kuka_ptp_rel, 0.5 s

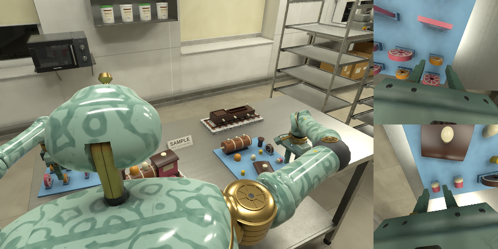R joints 110 75 -115 58 -106 92 -147, 452 -658 45, -1 0 -100, 98 17 -1, 34. L joints 93 32 -81 61 117 -110 -24, 634 267 63, -1 0 -100, -100 -2 1, 51. Torso joints 254. Base. Camera -196 -49 719, 83 -20 -52, -25 -97 -1

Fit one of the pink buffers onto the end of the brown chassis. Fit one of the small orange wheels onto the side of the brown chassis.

R: PTP_REL {A1 -0.42, A2 -0.12, A3 0.07, A4 -0.20, A5 0.32, A6 -0.37, A7 0.05}
L: PTP_REL {A1 -0.10, A2 0.02, A3 0.00, A4 0.01, A5 -0.09, A6 0.10, A7 -0.06}
